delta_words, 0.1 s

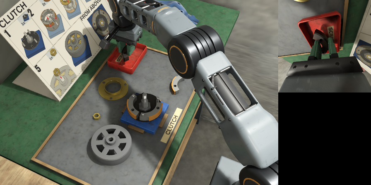R -57 760 803, 0 100 0, -90 0 44, 22. Base. Camera 822, -1 78 63, 100 2 0

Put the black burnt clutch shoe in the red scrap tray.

R down 20 close 22 B500500500
